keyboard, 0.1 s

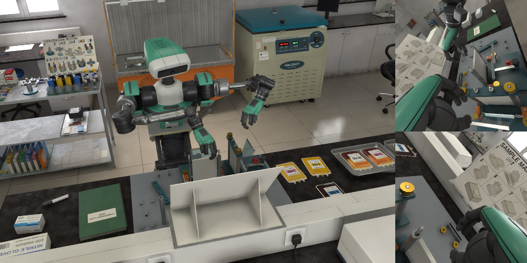R 13 946 1325, 2 100 -4, 59 -4 -81, 35, tips 15 22 124, 24 72 125, 7 72 125, -10 40 66, -21 39 60. L 217 872 1464, 0 100 0, 74 0 67, 24, tips 15 -27 124, 23 -66 126, 7 -67 125, -10 -40 66, -22 -39 59. Base. Camera 1187, -2 52 85, 100 4 0

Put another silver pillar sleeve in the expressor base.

R> a18 s18 e2
